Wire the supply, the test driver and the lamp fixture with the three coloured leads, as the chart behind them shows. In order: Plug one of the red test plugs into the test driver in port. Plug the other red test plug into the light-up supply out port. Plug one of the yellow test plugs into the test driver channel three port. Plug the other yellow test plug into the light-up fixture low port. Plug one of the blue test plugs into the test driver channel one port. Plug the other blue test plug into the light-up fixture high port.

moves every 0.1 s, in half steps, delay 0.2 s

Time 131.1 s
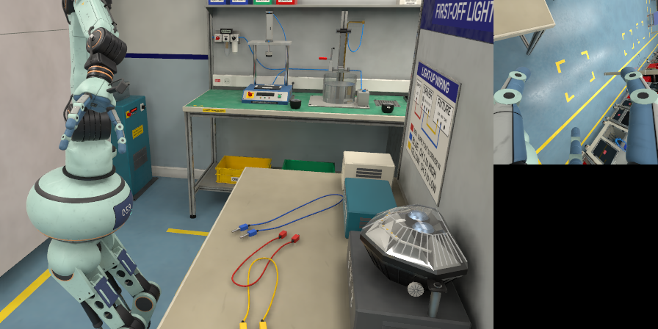C520 R409566474493575434412464468142t500418647i571541647m429541647e375490587

hold
B502497500
B508490500
B514482500
B519476500
B520475500
B516479500
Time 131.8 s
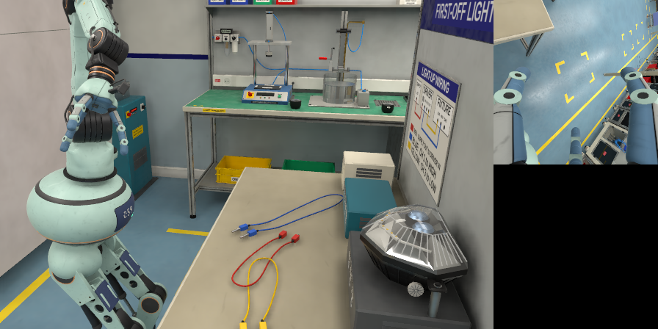C520 R411566470493575434412464468142t500418647i571541647m429541647e378490583

B510487500
hold
hold
hold
hold
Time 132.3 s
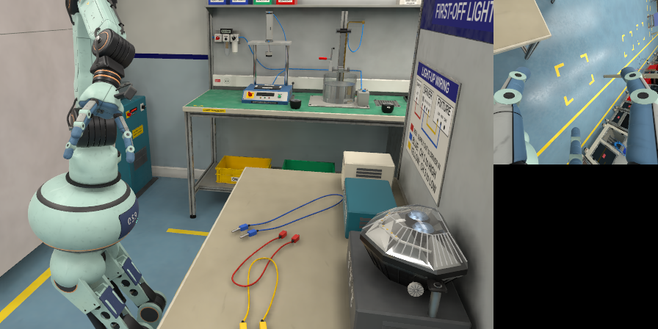C520 R418567459493575434412464468142t500418647i571541647m429541647e384490572

hold
hold
hold
hold
hold
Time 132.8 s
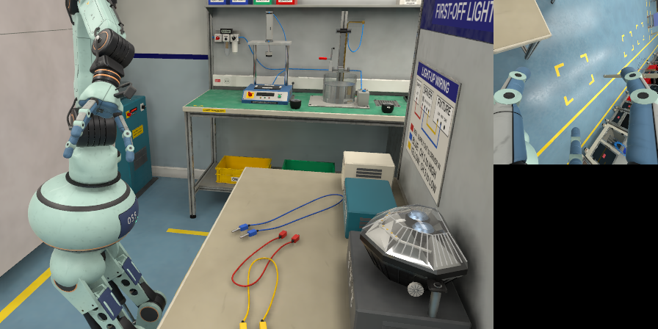C520 R418566460493575434412464468142t500418647i571541647m429541647e383490573

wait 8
R521512506501492498500t500503500i497498500m503498500
R543526510504484498500t500512500i490494500m510494500
R554532511505476496500i490494500m510494500
R559534512506468495500t500510499i491495499m509495499
R558534513509466494500t500507499i491495499m509495499
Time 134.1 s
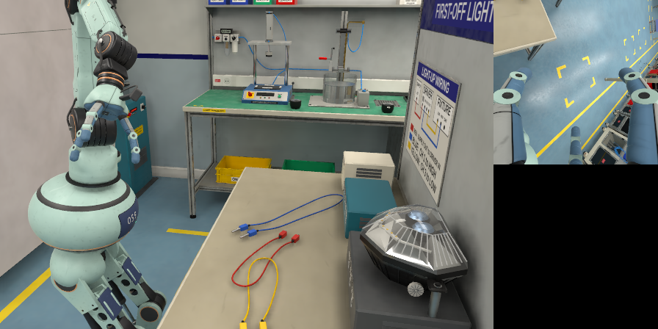C520 R422569461497576435414465463138t500423647i566538647m433538647e383490571

R556534512509464494500t500505500i490495500m510495500
R556534512508464496500t500505500i489494500m511494500
R559534512508464496500t500506500i489494500m511494500
R559534512508464496500t500508500i490494500m510494500
R559534512508462496500t500509500i490494500m510494500
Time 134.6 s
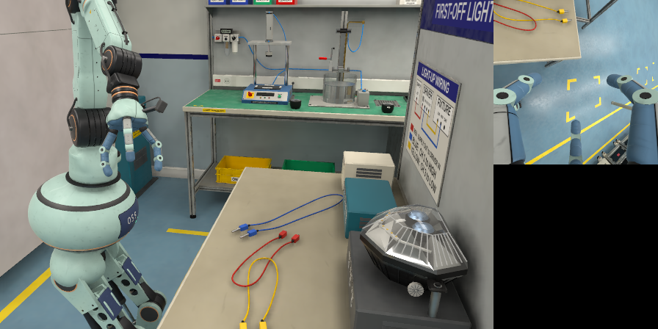C520 R439579464519580443429471436105t500436647i551530647m449530647e387489566

R559534512508462496500t500509500i490494500m510494500
R559534512507462498500t500509500i490494500m510494500
R559532512507464498500t500508500i490494500m510494500
R559532512507464498500t500512500i490494500m510494500
R560534513507462498500t500512500i491495500m509494500
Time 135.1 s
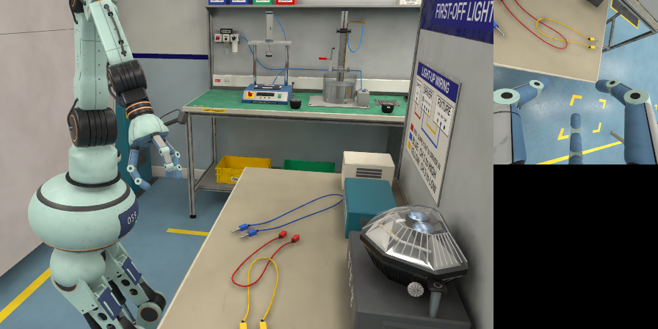C520 R453587468536583457451477416076t500448646i537522647m463522647e394489555

R562534511507462498500t500512500i496497500m504497500
R562534511507462498500t500512500i496498500m504498500
R560534510507462498500t500502500i496498499m504498499
R560534510507462498500t500509497i485491494m515492494
R559534512505464496500t500503499i497498499m503498499
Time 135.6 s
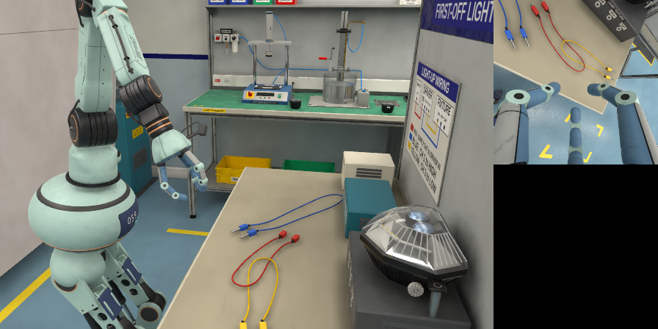C520 R472598472549585479486483402045t500467647i525514647m475514647e404491542

R559534512505464496500t500512497i490494496m510494496
R560534510505464496500t500501502i507504503m493504503
R560534510505464496500t500501500i499500500m501500500
R560534510507464498500t500496502i508505503m492505503
R559534512507464498500t500498501
